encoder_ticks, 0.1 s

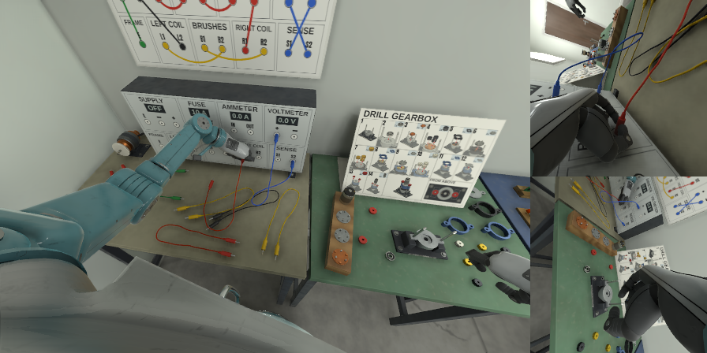R joints -8 30 25 129 52 -83 -51, 374 -372 163, 30 -26 -92, 66 75 1, 11, tips 18 28 106, 17 66 108, 6 43 74. L joints 41 28 -18 56 74 -67 -108, 589 299 67, 49 2 -87, -5 100 0, 0, tips 22 -36 106, 19 -57 107, 7 -45 63. Torso joints 407. Base. Head 21 51. Camera 106 27 618, 59 23 -77, 36 -93 0
1955,2386,2332,3521,2644,1105,1464,11,18,28,106,17,66,108,6,43,74,2512,2367,1848,2687,2886,1288,816,0,22,-36,106,19,-57,107,7,-45,63,407,0,0,2048,2289,2623

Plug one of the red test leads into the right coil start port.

1962,2387,2325,3516,2640,1105,1466,11,18,28,107,17,66,107,6,43,73,2566,2347,1843,2593,2893,1283,755,0,21,-60,89,24,-33,89,7,-45,63,407,0,0,2048,2289,2623
